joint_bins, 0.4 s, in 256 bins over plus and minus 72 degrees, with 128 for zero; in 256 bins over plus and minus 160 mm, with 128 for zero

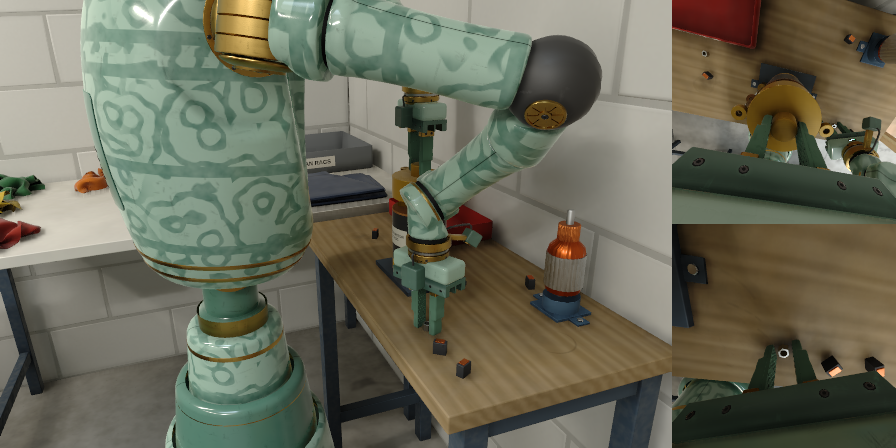R joints 84 37 -134 119 -147 64 -118, 291 -195 793, 0 -1 -100, 33 -94 1, 23. L joints 108 9 -112 106 121 -80 113, 375 -3 1003, -1 0 -100, -3 -100 0, 34. Torso joints 379. Base. Camera -77 -857 1243, 29 89 -34, 94 -33 -4

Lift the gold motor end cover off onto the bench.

128 128 128 128 128 128 128 54 138 131 133 130 141 122 127 0 128 128 128 128
